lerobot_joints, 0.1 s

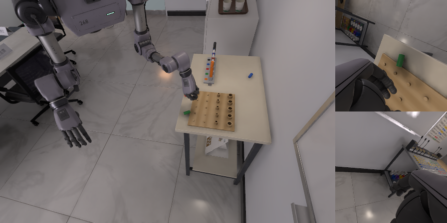R joints -11 4 136 2 -88 3, 380 -280 242, 0 0 -100, 100 0 0, 96, tips 15 -12 123, 26 105 124, 5 106 125, -16 106 122, -40 102 103. L joints -12 -3 113 -8 -76 -66, 374 317 113, 10 62 -78, -58 67 47, 29, tips 15 -25 124, 22 -69 125, 5 -69 125, -11 -40 66, -27 -37 59. Torso joints 553. Base. Camera 956 -136 849, -58 26 -77, 52 85 -10
{"right_j1.pos": -11.1, "right_j2.pos": 3.7, "right_j3.pos": 136.4, "right_j4.pos": 2.3, "right_j5.pos": -88.3, "right_j6.pos": 2.6, "right_grip.pos": 100, "right_thumb_x.pos": 15.0, "right_thumb_y.pos": -12.1, "right_thumb_z.pos": 123.1, "right_index_x.pos": 25.9, "right_index_y.pos": 105.4, "right_index_z.pos": 124.4, "right_middle_x.pos": 5.0, "right_middle_y.pos": 106.3, "right_middle_z.pos": 125.3, "right_ring_x.pos": -16.1, "right_ring_y.pos": 106.2, "right_ring_z.pos": 121.7, "right_little_x.pos": -39.7, "right_little_y.pos": 102.0, "right_little_z.pos": 103.2, "left_j1.pos": -11.5, "left_j2.pos": -3.2, "left_j3.pos": 113.0, "left_j4.pos": -8.2, "left_j5.pos": -76.2, "left_j6.pos": -66.2, "left_grip.pos": 30, "left_thumb_x.pos": 14.6, "left_thumb_y.pos": -24.8, "left_thumb_z.pos": 124.4, "left_index_x.pos": 22.4, "left_index_y.pos": -68.6, "left_index_z.pos": 124.9, "left_middle_x.pos": 5.0, "left_middle_y.pos": -68.7, "left_middle_z.pos": 125.3, "left_ring_x.pos": -11.3, "left_ring_y.pos": -40.3, "left_ring_z.pos": 66.0, "left_little_x.pos": -27.0, "left_little_y.pos": -37.4, "left_little_z.pos": 59.5, "t1.pos": 552.5, "forward.pos": 0.0, "left.pos": 0.0, "turn_left.pos": 0.0}

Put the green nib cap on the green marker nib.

{"right_j1.pos": -11.1, "right_j2.pos": 3.7, "right_j3.pos": 136.4, "right_j4.pos": 2.3, "right_j5.pos": -88.3, "right_j6.pos": 2.6, "right_grip.pos": 100, "right_thumb_x.pos": 15.0, "right_thumb_y.pos": -12.0, "right_thumb_z.pos": 123.1, "right_index_x.pos": 25.9, "right_index_y.pos": 105.4, "right_index_z.pos": 124.4, "right_middle_x.pos": 5.0, "right_middle_y.pos": 106.3, "right_middle_z.pos": 125.3, "right_ring_x.pos": -16.1, "right_ring_y.pos": 106.2, "right_ring_z.pos": 121.8, "right_little_x.pos": -39.7, "right_little_y.pos": 102.0, "right_little_z.pos": 103.2, "left_j1.pos": -14.1, "left_j2.pos": 0.7, "left_j3.pos": 114.3, "left_j4.pos": 5.2, "left_j5.pos": -69.3, "left_j6.pos": -50.0, "left_grip.pos": 30, "left_thumb_x.pos": 14.7, "left_thumb_y.pos": -24.8, "left_thumb_z.pos": 124.4, "left_index_x.pos": 22.2, "left_index_y.pos": -68.6, "left_index_z.pos": 124.9, "left_middle_x.pos": 5.0, "left_middle_y.pos": -68.5, "left_middle_z.pos": 125.2, "left_ring_x.pos": -11.4, "left_ring_y.pos": -40.3, "left_ring_z.pos": 66.1, "left_little_x.pos": -27.4, "left_little_y.pos": -38.0, "left_little_z.pos": 59.5, "t1.pos": 552.5, "forward.pos": -0.1, "left.pos": 0.0, "turn_left.pos": 0.0}
